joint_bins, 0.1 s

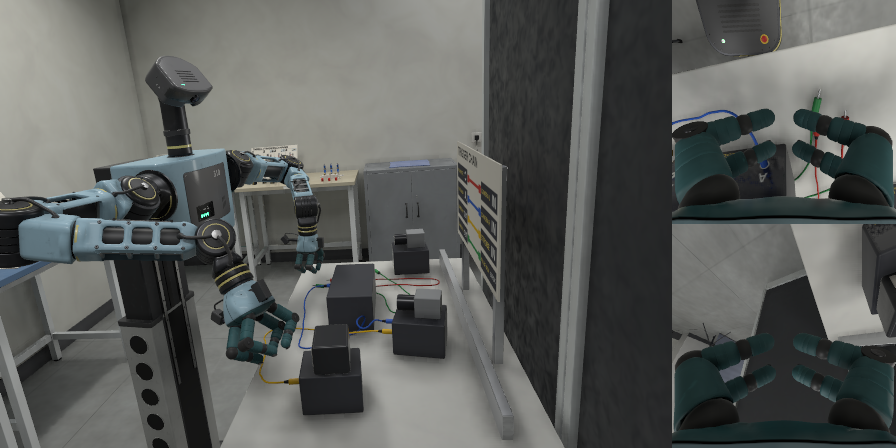R joints 41 97 -51 127 55 -63 -32, 461 -432 1044, 51 -25 -82, 29 95 -11, 16, tips 19 -16 109, 19 16 109, -19 16 109, -19 -16 109. L joints 54 77 -84 140 64 -78 -27, 289 237 919, -2 -1 -100, 4 100 -1, 15, tips 19 16 109, 19 -16 109, -19 -16 109, -19 16 109. Torso joints 777. Base. Camera 747 -1011 1434, -27 93 -26, 96 26 -8

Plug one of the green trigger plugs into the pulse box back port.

128 128 128 128 128 128 128 36 128 128 128 128 128 128 128 128 128 128 128 128 124 134 125 123 127 137 117 35 128 128 128 128 128 128 128 128 128 128 128 128 128 128 128 128
